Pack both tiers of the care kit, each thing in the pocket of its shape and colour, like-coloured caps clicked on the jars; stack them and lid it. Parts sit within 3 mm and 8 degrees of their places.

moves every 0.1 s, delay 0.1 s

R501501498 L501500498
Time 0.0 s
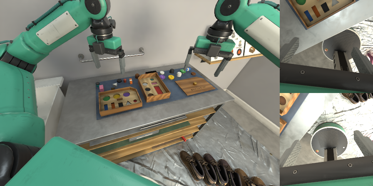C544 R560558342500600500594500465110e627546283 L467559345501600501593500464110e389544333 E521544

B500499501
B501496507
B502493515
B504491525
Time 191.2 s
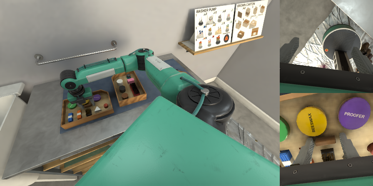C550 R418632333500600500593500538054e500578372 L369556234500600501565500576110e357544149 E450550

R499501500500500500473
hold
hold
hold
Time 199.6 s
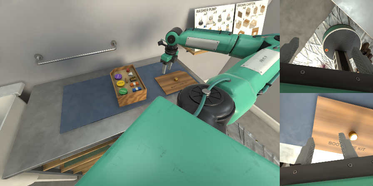C550 R543609389499600499575501566051e614547333 L369556234500600501565500576110e356544149 E450550

R536501508500518500500e516496472
R534507507500518500500e513497476
R532518506500517499500
R524525505500512499500
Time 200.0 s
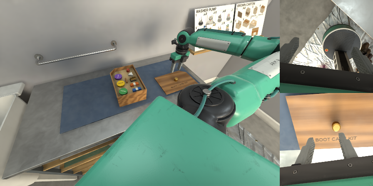C550 R558613392499600499590501543051e619546325 L369557234500600501565500576110e356544149 E450550

R511524502501506499500
R502516501
R498507500500500500500
hold
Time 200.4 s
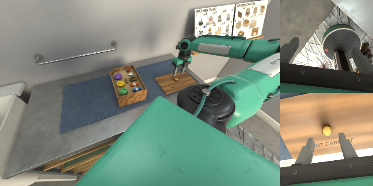C550 R562620393500600500592500538051e619545324 L369557234500600501565500576110e356544149 E450550

hold
hold
hold
hold
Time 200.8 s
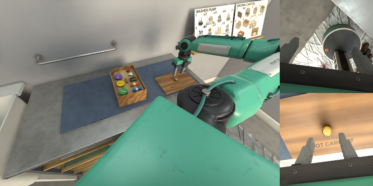C550 R562620393499600500592501538051e619545324 L369557234500600501565500576110e356544149 E450550

R498500499
hold
hold
hold
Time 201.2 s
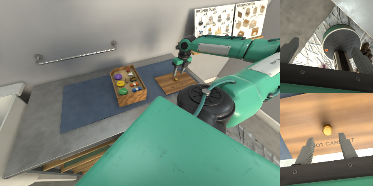C550 R561620393499600500592501538051e619545324 L369557234500600501565500576110e356544149 E450550

R499505500500500500491
R500510501
R500517501
R500522501
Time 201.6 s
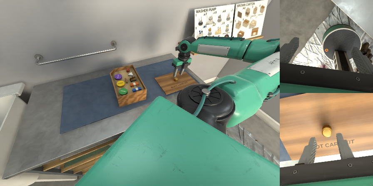C550 R562624393499600500592501538042e619545325 L369557234500600501565500576110e356544149 E450550

R499524500e501504499
R499523500
R498517500
R499511500
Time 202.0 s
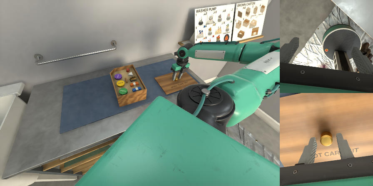C550 R562633393499600500592501538042e617546327 L369556234500600501565500576110e356544149 E450550

R499506500
hold
hold
R498500500501500500471
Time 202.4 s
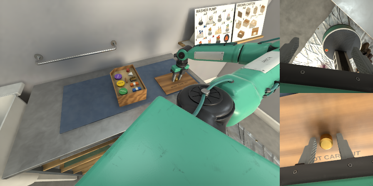C550 R562634393499600500592501538042e617546328 L369556234500600501565500576110e356544149 E450550

hold
hold
hold
hold
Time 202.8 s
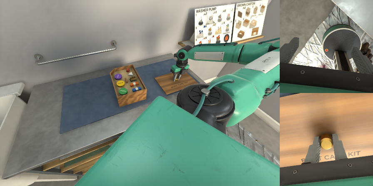C550 R562634393499600501592501538025e617546327 L369556234500600501565500576110e356544149 E450550

hold
R499500500
R499496500
R499489499
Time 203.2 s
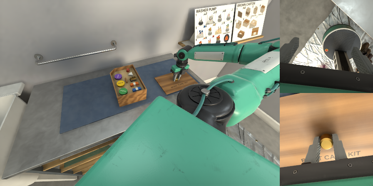C550 R562634393499600501592501538025e618546327 L369556234500600501565500576110e356544149 E450550

R498479499
R498469500
R496463500e506499488
R494461499499498500500e505501490
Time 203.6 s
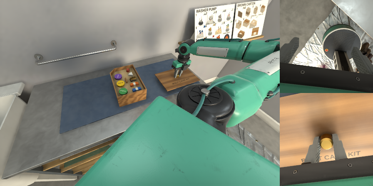C550 R562621393499600501592501538025e619545324 L369556234500600501565500576110e356544149 E450550

R487463498499494500500e502501496
R479467496500490499500e500500500
R470476495500486499500e496502508
R464485493500484500500e494506512
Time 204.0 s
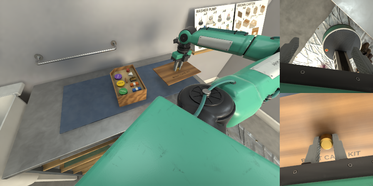C550 R554607392500600500586500551025e618546326 L369556234500600501565500576110e356544150 E450550

R460492493500482500500
R460498492500481500500
R460500492500481500500
R461501493500482500500
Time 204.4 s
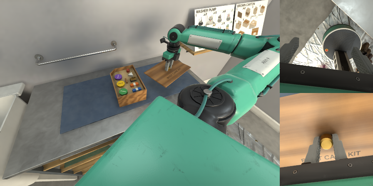C550 R537606388500600500568500573025e612549336 L369557234500600501565500576110e356544149 E450550

R460501493500482500500
R460500492500481500500
R461500492500481500500
R461500492499482500500
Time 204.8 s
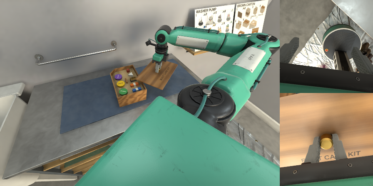C550 R521606385500600501544500590025e603551347 L369557234500600501565500576110e356544149 E450550

R460500492499482500500
R460501493500481500500
R460501493500481500500
R460500492500482500500
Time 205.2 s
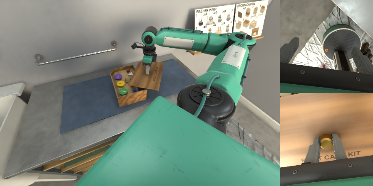C550 R504606381500600500517500599025e591555358 L369557234500600501565500576110e356544149 E450550

R461500492500482500500
R461500492500481500500
R460500493500481501500
R461501493501482501500
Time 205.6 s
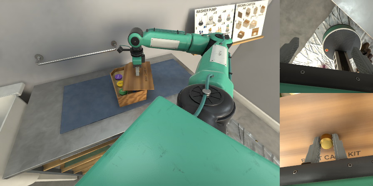C550 R487606378499600500488500599025e577559367 L369557234500600501565500576110e356544149 E450550

R464501493501483500500
R468501493500485500500
R476502495500490500500
R485503497500494500500
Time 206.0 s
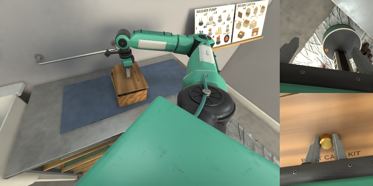C550 R474606375499600500467500594025e564562373 L369557233500600501565500576110e357544149 E450550

R493502499500497500500
R497501500
hold
hold
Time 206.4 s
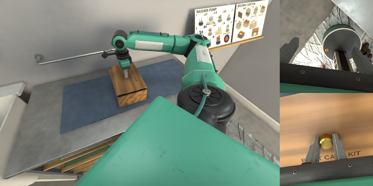C550 R473607375499600500464500593025e563562373 L369557233500600501565500576110e356544149 E450550

hold
hold
R499501501
hold
